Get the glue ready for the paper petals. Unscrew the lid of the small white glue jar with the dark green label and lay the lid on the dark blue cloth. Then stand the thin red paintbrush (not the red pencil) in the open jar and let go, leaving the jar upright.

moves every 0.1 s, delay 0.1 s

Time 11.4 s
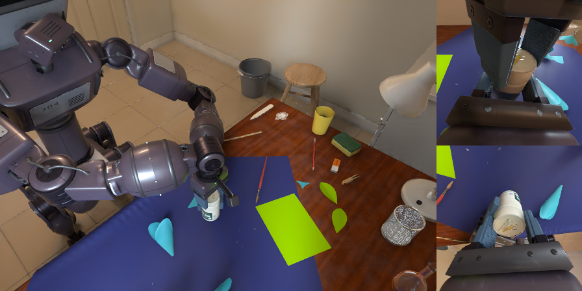C546 R494676371501600500439501421053e409634355 L492684369509512401400499491052e482687501

R500500500500442501500
R500500500501442501500
R500499500500443501500
R500499500500443501500
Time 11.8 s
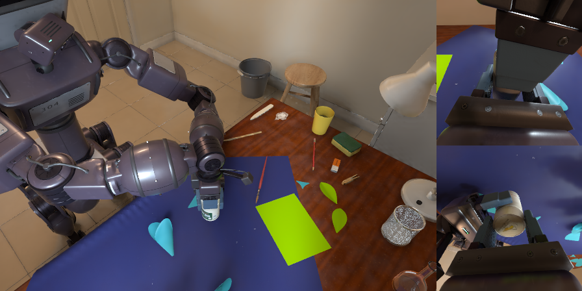C546 R494675371501600500515500401053e409633354 L492684369509512401400499491052e482687501

R500499500500443501500
R500500501500446501500
R500500501500452501500
R500500501500465501513
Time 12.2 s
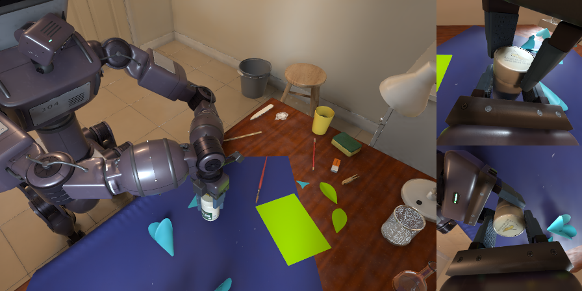C546 R494675371501600500580500441053e409632354 L492684369509512401400499491052e482687501

R500499501500482501500
hold
R500500500
hold
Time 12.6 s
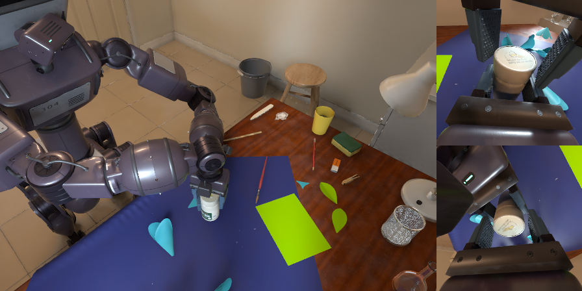C546 R494675372500600501595500469066e409631355 L492684369508512401400500491052e482687501

hold
R500500500500507500500
R500500500499520500500
R500500500499534500500e500505500
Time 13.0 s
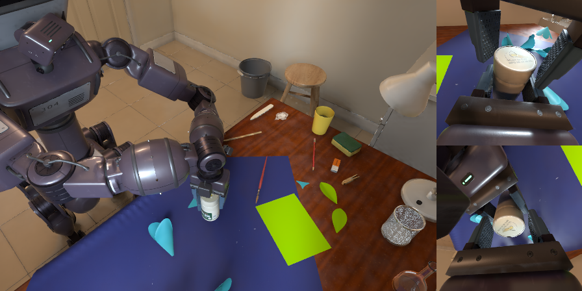C546 R494675371500600500594500466066e409631355 L492684369508512401400500491052e482687501

R500500500500546500500
R500500500500553500500
R500499500499556500500
R499499501499556500500
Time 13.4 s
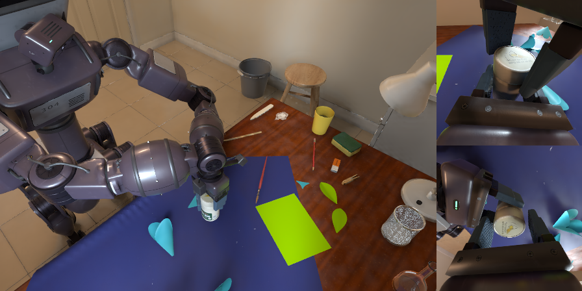C546 R494675371500600500559500419066e409633355 L492685369508512401400500491052e482687501

R500500500500556500500
R500501499500556500500
R500500500500556500500
R500500501499556500500
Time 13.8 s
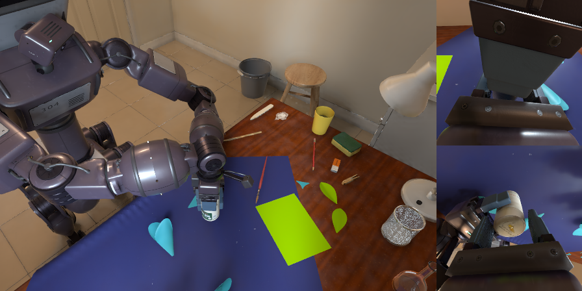C546 R494675371500600500484500401066e409634355 L492684369508512401400500491052e482687501

R500500500499557500500
R500501500500557500500
R500500500500556500500
R500500500500556500500
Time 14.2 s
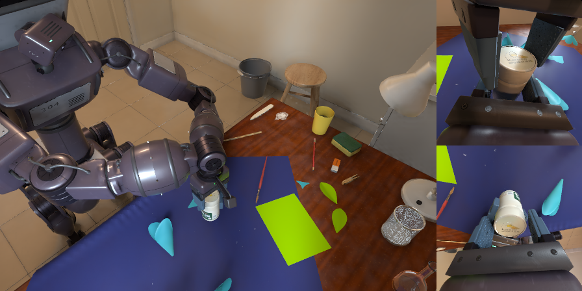C546 R494675371500600500419500442066e409634355 L492684369508512401400500491052e482687501

R500499501499556500500
R500500500499552500500
R500500500500546500500e500506502
R500500500500533500477
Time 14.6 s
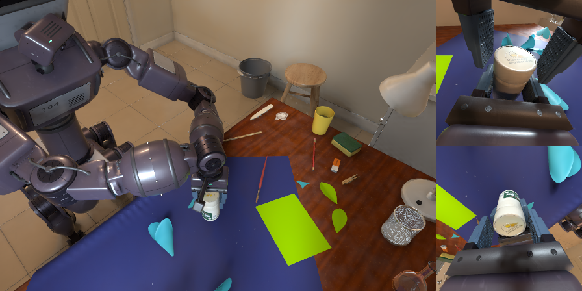C546 R494675371500600500401500515066e409635355 L492684369508512401400500491052e482687501

R499500500500517500500
R500500500
hold
hold
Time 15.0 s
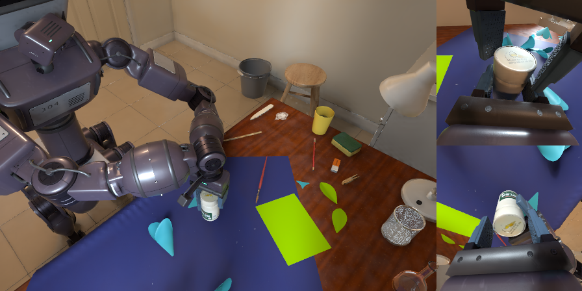C546 R494675371500600500410500544059e409637356 L492684369508512401400500491052e482687501

hold
R500499500500492500500
R500499500500480500500
R500499500500466500500
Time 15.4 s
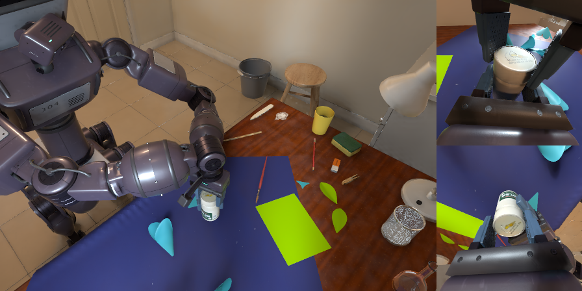C546 R494675371500600500409500541053e409637356 L492684369509512401400500491052e482687501

R500499500500454500500
R500499500501446500500
R500499500501444500500
R500498500501444500500
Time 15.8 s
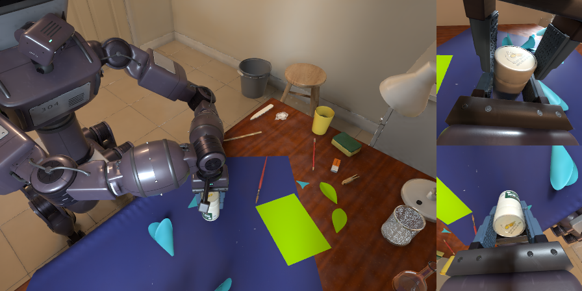C546 R494675371500600500401500483053e409635355 L492684369509512401400499491052e482687501

R500498500500444500500
R500498500500444500500
R500498500501444501500
R500498500501443501500
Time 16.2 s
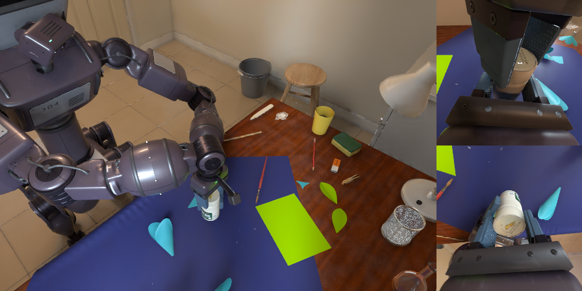C546 R494675371501600500442500418053e409634355 L492684369509512401400499491052e482687501

R500498501500443501500
R500498501500444501500
R500497501500444501500
R500497500501444501500
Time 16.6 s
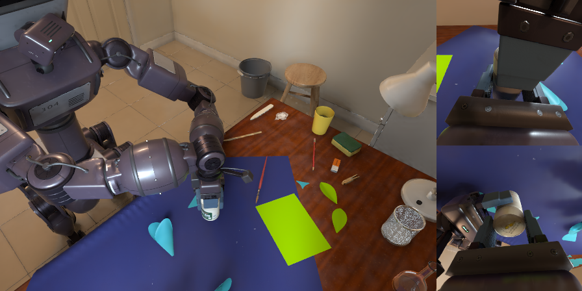C546 R494675371501600500518500402053e409633354 L492684369509512401400499491052e482687501

R500497500500443501500
R500497500500447501500
R500495501500453501500
R500496501500467501500
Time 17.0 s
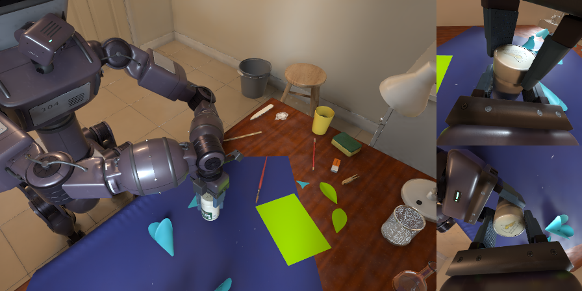C546 R494674371501600500582499442053e409631354 L492684369508512401400499491052e482687501

R500499500500484500500
hold
hold
R500500500500500500500
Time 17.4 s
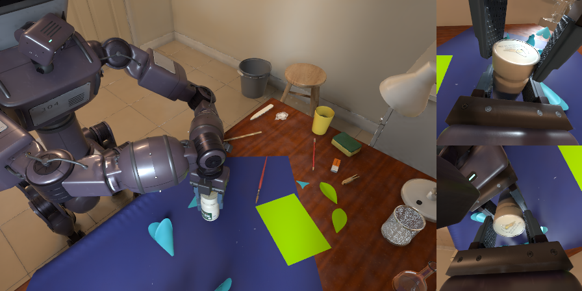C546 R494673371500600500595500469053e409630355 L492684369508512401400500491052e482687501

hold
hold
R500492500
R500485500
R500481500
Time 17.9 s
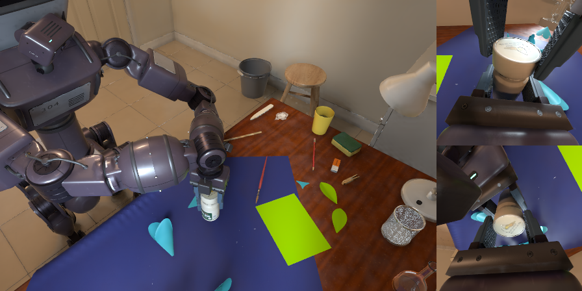C546 R494671371500600500595500469053e409630355 L492685369508512401400500491052e482687501

R500485500
R500490500 L503502501
R500494500 L507503502
R500495500 L513504503500499500500
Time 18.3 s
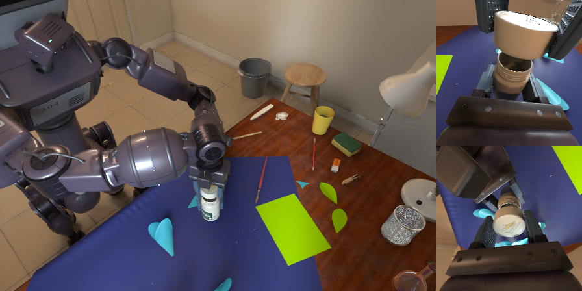C546 R494666371500600500595500469053e409626355 L493685369509512401400500491052e482687501

R499497501 L517507504500498500500
R493508506 L520510505500496500500
R485521513 L522511506500495500500
R474535522e486527481 L523510505500496500500
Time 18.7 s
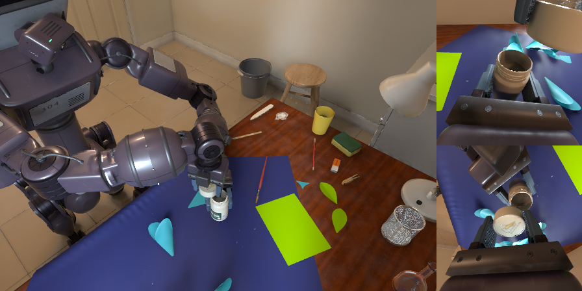C546 R492667373500600500595500469053e409626354 L500688371512512401401500488052e483685502

R466542530 L524508504500496499500
R461546535 L523508503
R461545535 L519510502500498500500
R464545532 L514511501
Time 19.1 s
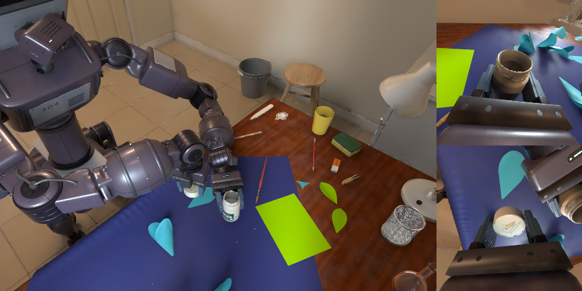C546 R478684385501600500595499469053e402638346 L509692372517512402401500483052e484684503

R468544529 L508512501
R477540521 L504509500
R486534513 L501506500
R493525506
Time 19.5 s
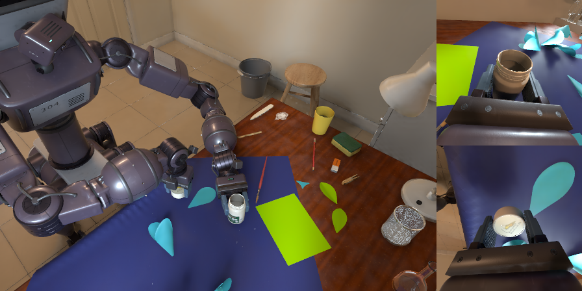C546 R467701395500600500595500469053e398649344 L512696372517512402402500483052e485683502

R497516503500500501517 L500502500500500500528
R500507501
hold
hold
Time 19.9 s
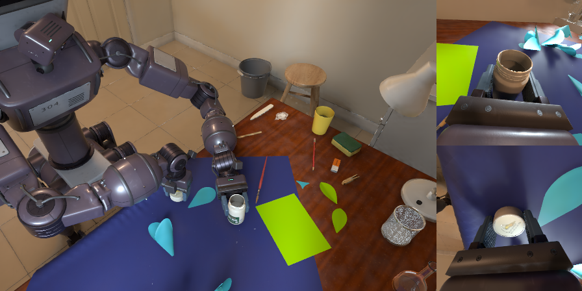C546 R466707396500600500595500469053e397653345 L512697372517512402402500483054e485683502

L500500500
hold
hold
hold
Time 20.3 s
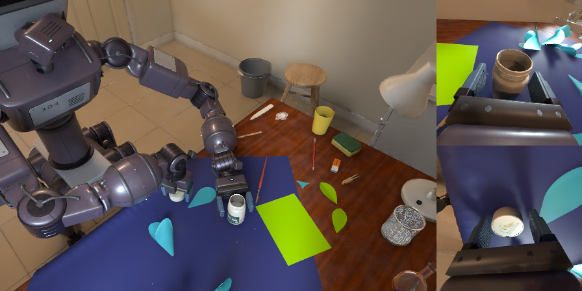C546 R466707396499600500595500469070e397653345 L512697372517512402402500483080e485683502

hold
hold
hold
hold
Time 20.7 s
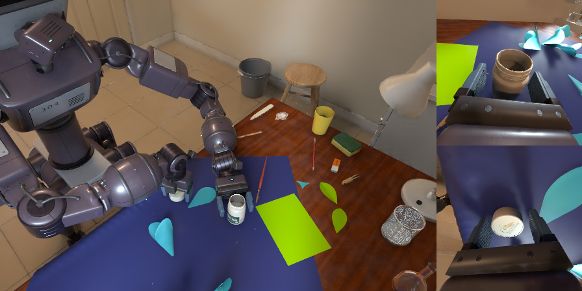C546 R466707396499600500595500469070e397653345 L512697372517512402402500483080e485683502

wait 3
R500489499 L498494511
R500476498 L496487525502499499460
R501461494500501499500 L499483541511496493500
R500453491499502499500 L506484550522494488500
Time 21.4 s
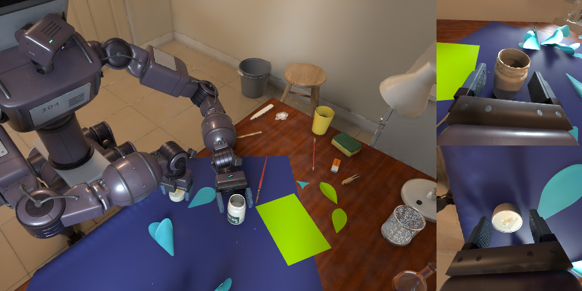C546 R466703396500600500595500469070e397651344 L512695377518513402402501482080e484683507

R498450486497503497500 L519489554530495488500e511463540
R493450485495505495500 L529494552532498491500e521441532
R484454484493505491500 L532499544528502497500e524431522
R476458484491504487500 L531500535523505501500e521434513
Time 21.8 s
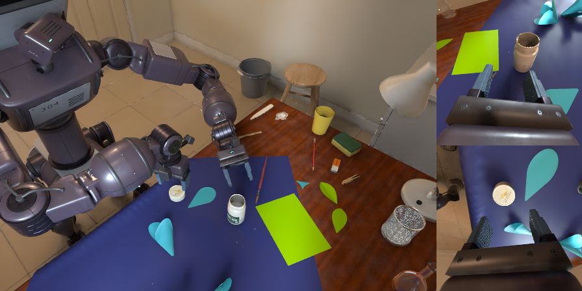C546 R465683391504600496594495465070e395640339 L517690398527543414404522481051e487670523

R470463483490502481500 L527503528518507505500
R468466481489500477500 L524503523515509506500
R469468476490497474500 L521505520513511508500
R472469471491495472500 L520508518512514510500
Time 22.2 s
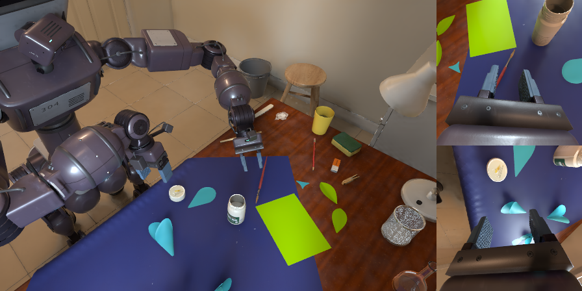C546 R453667384529594483587467464070e384630327 L529691410518566427402521496040e493649526

R476472466492494473500 L518515515512517512500
R479476467494494476500 L514519512510519513500
R485482475496495482500 L508520507507515510500
R490489485497497488500 L504518503503508505500
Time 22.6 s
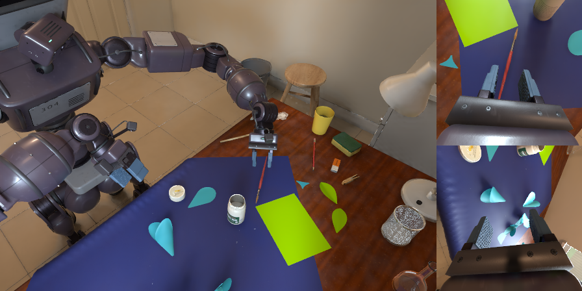C546 R443655371563574477570433476070e360627315 L536696417491578438402505521040e495650520

R496494494 L502511501
R498499498 L501505501
R500500500
hold
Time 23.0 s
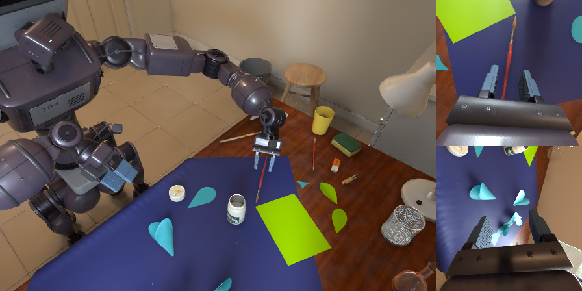C546 R440652367571567477563425479070e352627312 L537701418483579441404500528040e496654516

L500500500
hold
hold
hold
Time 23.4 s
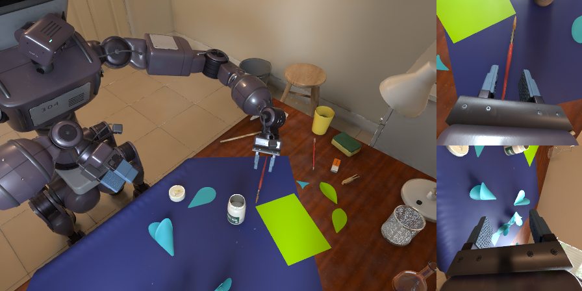C546 R440652367571567477564426479070e352627312 L537701418483579441404500527040e496654516

hold
L500501500500500500492
L500503500
L501505500
L501505500500501500500
R501500500 L501505499500501500492
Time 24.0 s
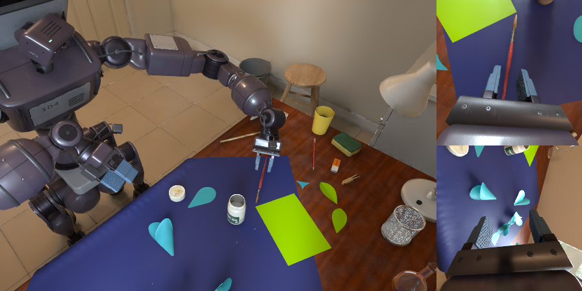C546 R440652367571567477564426479070e352627312 L537703418483579441404500528032e495654516

L501504499
L501505500
L501505500
L500506500
